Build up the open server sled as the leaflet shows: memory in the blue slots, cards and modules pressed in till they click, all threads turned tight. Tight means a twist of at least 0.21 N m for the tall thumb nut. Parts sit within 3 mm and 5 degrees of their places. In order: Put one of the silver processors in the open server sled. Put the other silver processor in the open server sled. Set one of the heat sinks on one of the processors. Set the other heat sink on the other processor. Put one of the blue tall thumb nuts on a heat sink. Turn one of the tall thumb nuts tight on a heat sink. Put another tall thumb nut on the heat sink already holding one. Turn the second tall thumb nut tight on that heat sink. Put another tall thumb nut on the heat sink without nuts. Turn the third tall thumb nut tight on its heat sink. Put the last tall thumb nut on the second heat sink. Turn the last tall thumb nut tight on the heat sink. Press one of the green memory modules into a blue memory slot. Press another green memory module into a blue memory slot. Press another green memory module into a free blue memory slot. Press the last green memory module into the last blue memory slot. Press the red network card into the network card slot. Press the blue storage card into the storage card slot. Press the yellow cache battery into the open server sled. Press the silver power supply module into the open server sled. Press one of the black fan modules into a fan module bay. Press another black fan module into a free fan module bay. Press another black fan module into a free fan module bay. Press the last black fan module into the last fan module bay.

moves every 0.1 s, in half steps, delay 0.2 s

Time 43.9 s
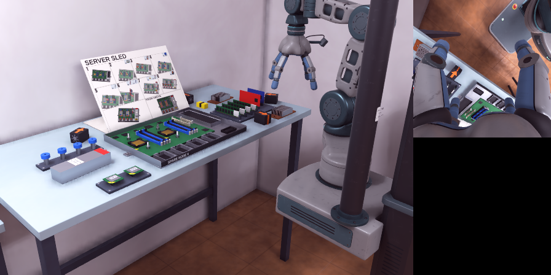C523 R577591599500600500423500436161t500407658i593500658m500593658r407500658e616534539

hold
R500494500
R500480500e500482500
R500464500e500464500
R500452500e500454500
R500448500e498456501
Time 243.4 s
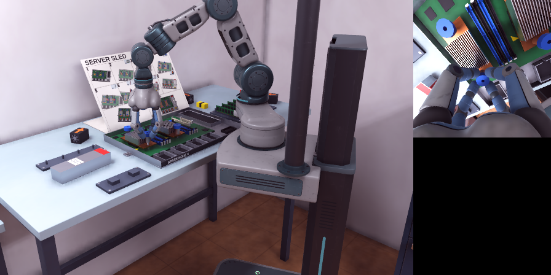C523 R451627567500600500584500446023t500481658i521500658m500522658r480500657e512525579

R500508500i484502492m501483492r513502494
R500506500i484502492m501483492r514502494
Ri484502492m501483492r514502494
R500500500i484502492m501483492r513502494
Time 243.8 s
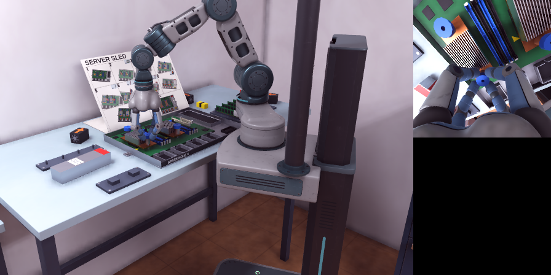C523 R451629567500600500584500446023t500481658i521500657m500522657r480500657e511525579

Ri484502492m501483492r513502493
Ri484502492m501483492r513502493
Ri484502492m501483492r513502493
Ri484502492m501483492r513502494
Ri484502492m501483492r513502494
R500500500500520500500i484502492m501483492r513502494
R500500500500564500500i484502492m501483492r513502494
R500498500500600500500i484502492m501483492r513502494
R500498500500614500500i484502492m501483492r513502494
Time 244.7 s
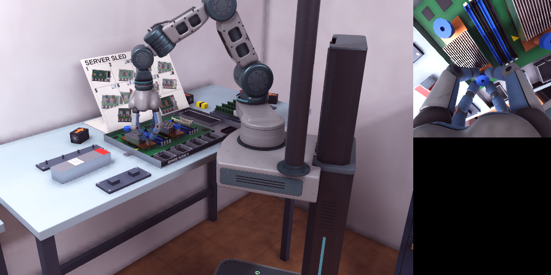C523 R451629567500600500582500442023t500481658i521500658m500522657r480500657e511525579

R499498498500614500500i484502492m501483492r513502494
R499498498500616500500i484502492m501483492r513502494
R499498498500616500500i484502492m501483492r513502494
R499498498500616500500i484502492m501483492r513502494e504506499
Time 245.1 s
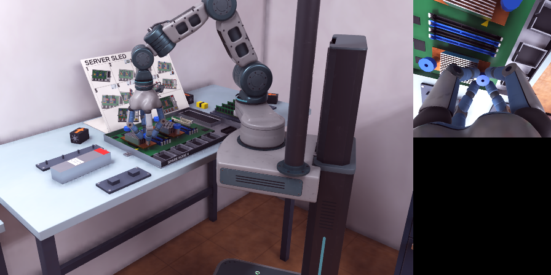C523 R451629567500600500520500402023t500480658i521500658m500522657r480500657e511525579

R499498498500614500500i484502492m501483492r513502494
R499498498498614501500i484502492m501483492r513502494
R496498498498614501500i484502492m501483492r513502494
R496498498500616500500i484502492m501483492r513502494
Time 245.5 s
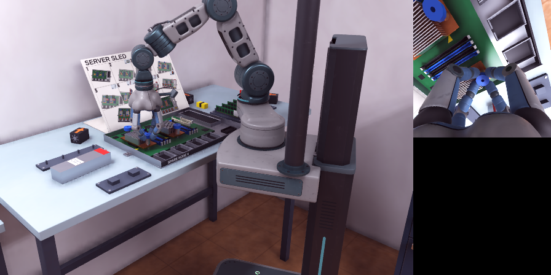C523 R451629567500600500441500419023t500480658i521500658m500522657r480500657e511526579

R496498498500616500500i484502492m501483492r513502494
R497498499500616500500i484502492m501483492r513502494
R497498499498614501500i484502492m501484492r513502494e506508501
R496498501498614501500i484502492m502484492r513502494
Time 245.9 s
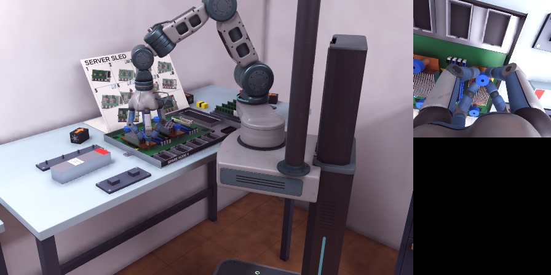C523 R451629567500600500401501489023t500480658i521500657m500522657r480500657e511525579

R496498501501616502500i484502492m501484492r513502494
R496498501500616500500i484502492m502484492r513502494
R496498501500616500500i484502492m502484492r513502494
R496498501499616503500i484502493m501484492r514502494
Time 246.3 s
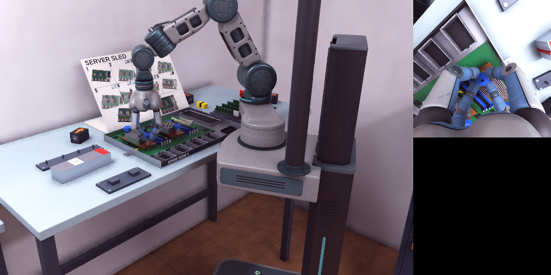C523 R451629567500600500424500565023t500480658i521500657m500521657r479500657e511526579

R497498502501616502500i484502493m501484492r514502494
R497498502500616500500i485502492m501484492r514502493
R497498502500616500500i484502492m501483492r514502493e503504501
R498498501501616502500t500511495i485502492m501483492r514502493
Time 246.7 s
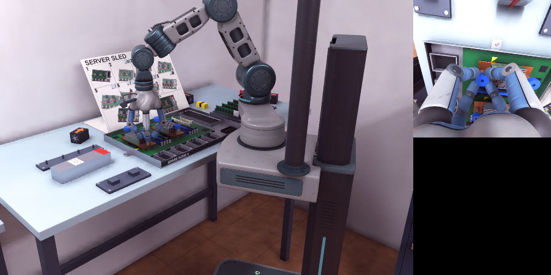C523 R451629567500600500497500600023t500480658i521500658m500522657r479500657e511526579

R498498501501616502500i485502493m501483492r514502493
R498498501498614501500i485502492m501483492r514502493
R499498503498594501500i484502492m501483492r514502493
R499498503500552500500i484502492m501483491r514502493
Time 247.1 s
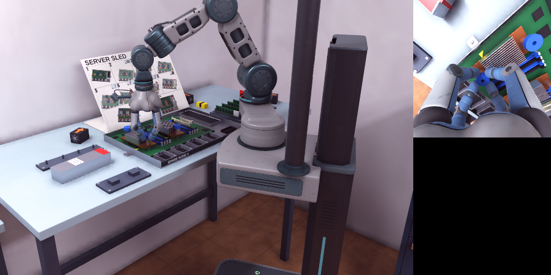C523 R451629567500600500572500570023t500481658i521500657m500522657r479500657e511527578

Ri485502493m501483492r514502494
Ri485502493m501483492r514502494
Ri485502493m501483492r514502493
R500500500500500500500i485502493m501483492r514502493
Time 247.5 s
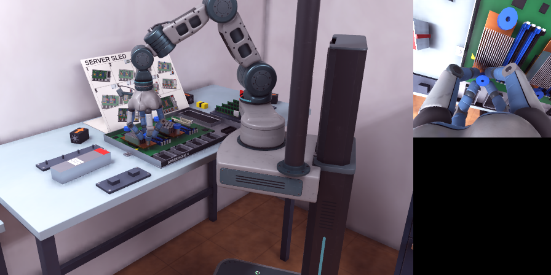C523 R451629567500600500594500533023t500481658i521500657m500522657r479500657e511527579

Ri485502493m501483492r514502493
Ri485502493m501483492r514502493
Ri485502493m501483492r514502493
Rt500510496i486502494m501485493r513502494
Rt500504498i494501497m501493497r506501497
Rt500499500i501500500m500501500r499500500
Rt500497500i503500500m500503500r497500500
Rt500496500i504500500m500504500r496500500
Rt500492500i506500500m500506500r494500500
Rt500494499m500504500
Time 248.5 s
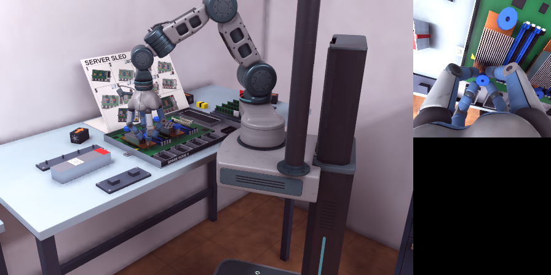C523 R451629567500600500594500533028t500478658i523500658m500525658r477500658e511526579

Rt500496499m500501500r498500500
R500500500500498500500m500499500
R500500500500466500500t500501500
R500498500500420500500m500499500
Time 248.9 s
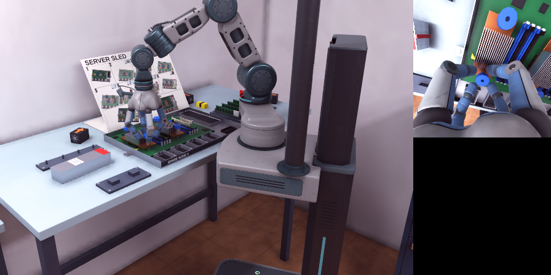C523 R451629567500600500594500533038t500472657i528500657m500528658r472500658e512526579

R498498501500392500500
R498498501500384500500i499500500
R500500500500384500500
R502500499500384500500
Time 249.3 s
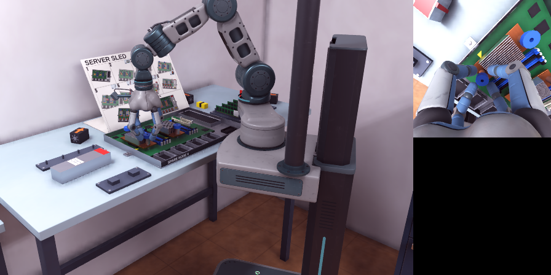C523 R451629567500600500561500579035t500473657i528500658m500527658r473500658e511526579

R500500500500384500500i499500500
R498500501500382500500e504506499
R500500500500382500500
R503500501500384500500
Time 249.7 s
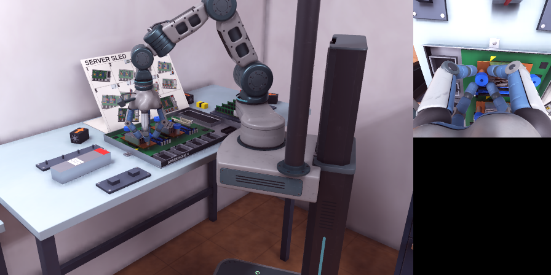C523 R451629567500600500482500598035t500473657i527500658m500527658r473500658e511525579

R500500500500384500500
R498500501500382500500
R500500500500382500500
R500500500500384500500
